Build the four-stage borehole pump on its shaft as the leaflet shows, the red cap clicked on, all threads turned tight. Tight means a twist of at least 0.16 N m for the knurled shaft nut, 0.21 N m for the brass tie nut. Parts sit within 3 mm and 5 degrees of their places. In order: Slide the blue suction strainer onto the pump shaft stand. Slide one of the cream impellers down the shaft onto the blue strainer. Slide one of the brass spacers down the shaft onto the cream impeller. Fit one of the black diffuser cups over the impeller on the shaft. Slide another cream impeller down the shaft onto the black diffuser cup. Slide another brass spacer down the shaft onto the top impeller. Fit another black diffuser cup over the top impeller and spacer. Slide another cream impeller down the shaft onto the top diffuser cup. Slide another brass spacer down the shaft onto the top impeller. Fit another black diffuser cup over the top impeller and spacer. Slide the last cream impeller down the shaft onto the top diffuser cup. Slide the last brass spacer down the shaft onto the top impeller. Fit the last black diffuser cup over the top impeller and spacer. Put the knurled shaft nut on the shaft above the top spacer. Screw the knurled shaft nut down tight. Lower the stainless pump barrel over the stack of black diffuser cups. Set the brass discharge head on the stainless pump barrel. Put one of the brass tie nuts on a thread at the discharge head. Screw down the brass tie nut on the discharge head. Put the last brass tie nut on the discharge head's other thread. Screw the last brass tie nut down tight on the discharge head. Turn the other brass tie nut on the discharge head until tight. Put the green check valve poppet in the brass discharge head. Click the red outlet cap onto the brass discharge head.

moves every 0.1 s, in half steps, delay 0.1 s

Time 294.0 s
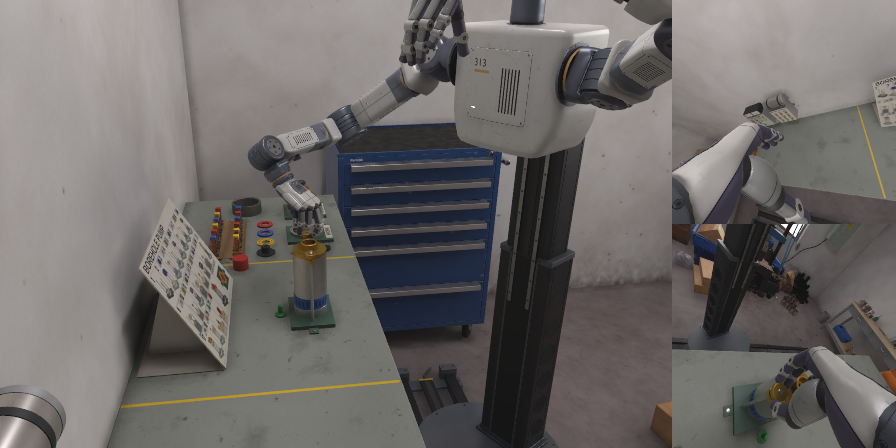C522 R482643581500600499583500444022t515528624i524564625m506565625r490540566l479539559e509592655 L539521466500600500579500561096t515512623i521394624m504394625r487393622l472396602e626511450

R500500500500586500500t501508498i499496499
R500500500500604500500r500500497l501500497
R500500500500612500500t502508498i499495499m500496498r500500497
R500500500500614500500t502509498m500495498r500500497l500500498e558490565
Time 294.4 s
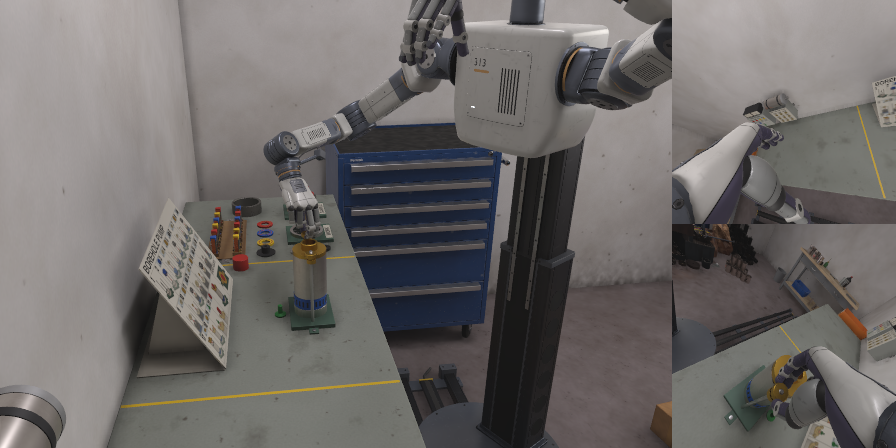C522 R482643581500600500530500405021t514529624i524564625m507565625r490540562l479539556e518590669 L539521466500600500579500561096t515512623i521394624m504394625r487393622l472396602e626511450

R500500500500610500500t502510497m499494498r500500497l500500498e575524539
R500500500500610500500i499494498l500500498e590558513
R500500500500612500500r500501497l500501498e598582482
R500500500500614500500l500501498
